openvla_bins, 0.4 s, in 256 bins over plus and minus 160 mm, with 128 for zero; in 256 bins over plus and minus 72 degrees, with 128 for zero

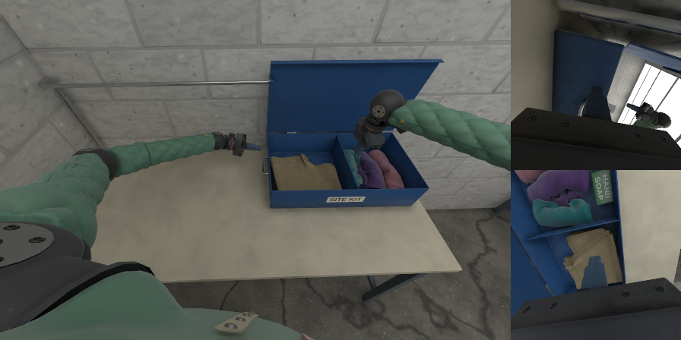R 384 -71 805, 0 57 82, 3 82 -57, 0. L 15 -109 1068, 97 14 22, 25 -64 -73, 0. Base. Head 20 49. Camera 859, 0 -65 -76

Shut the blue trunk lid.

128 180 156 120 129 128 0 128 128 128 128 128 128 9 128 128 128 128 128
